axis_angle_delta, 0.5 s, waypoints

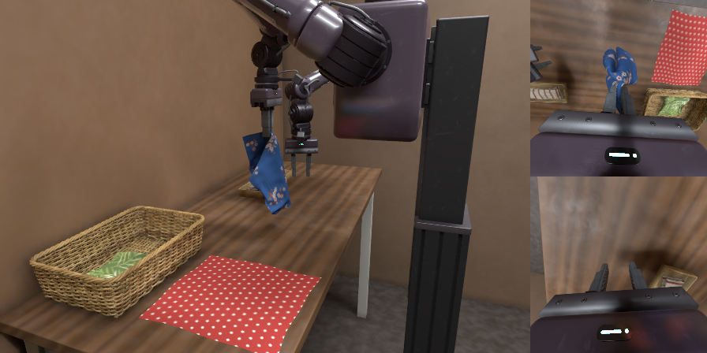R 331 -293 117, 0 0 -100, 92 38 0, 37. L 350 -49 300, 0 5 -100, -1 100 5, 8. Base. Camera -73 930 489, 39 -88 -29, -92 -40 -3

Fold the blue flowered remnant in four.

right position: 0.0 0.0 0.0
left position: 0.4 0.0 -2.4; gripper: 0.6
base: 0.0 0.0 0.0
